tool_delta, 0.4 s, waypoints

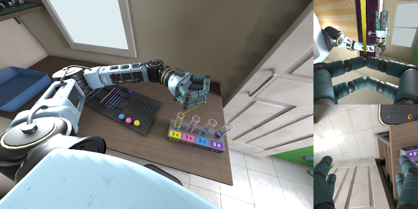R 466 314 5, 0 100 0, -90 0 44, 112, tips 19 -66 131, 19 66 131, -19 66 131, -19 -66 131. L 148 229 189, 69 -10 -72, 72 -4 70, 0, tips 19 6 109, 19 -7 109, -19 -5 108, -19 6 108. Base. Head 26 53. Camera 565, 0 80 59, 100 0 0

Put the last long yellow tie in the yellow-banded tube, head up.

R500501500500500500500 L557497466499500498500t500495496i500509492m500508495r500494495 B500500500
